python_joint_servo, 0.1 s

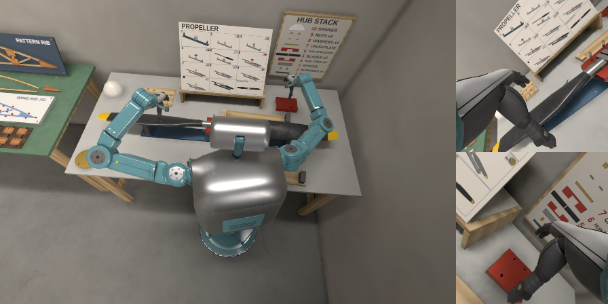R joints 74 58 -48 74 61 -66 16, 633 -468 188, 5 0 -100, 99 -11 5, 96, tips 15 -25 116, 21 118 116, 4 119 117. L joints 115 73 -76 122 88 -82 36, 454 290 333, 1 0 -100, -97 26 0, 96, tips 15 22 118, 21 -115 118, 4 -116 120. Torso joints 276. Base. Camera -284 133 1199, 46 -12 -88, -18 -98 4
right.servo_j([1.286, 1.008, -0.846, 1.284, 1.065, -1.152, 0.276])
right.gripper.move(0.096)
right.move_thumb(0.015, -0.025, 0.116)
right.move_index(0.021, 0.118, 0.116)
right.move_middle(0.004, 0.119, 0.117)
left.servo_j([2.014, 1.270, -1.332, 2.122, 1.542, -1.431, 0.621])
left.gripper.move(0.096)
left.move_thumb(0.015, 0.022, 0.118)
left.move_index(0.021, -0.115, 0.118)
left.move_middle(0.004, -0.116, 0.120)
torso.move(0.276)
base.move(0.000, 0.000, 0.000)

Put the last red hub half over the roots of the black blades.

right.servo_j([1.225, 0.988, -0.860, 1.162, 1.030, -1.029, 0.278])
right.move_middle(0.005, 0.119, 0.117)
left.servo_j([2.013, 1.269, -1.333, 2.121, 1.541, -1.430, 0.620])
left.move_index(0.021, -0.115, 0.119)
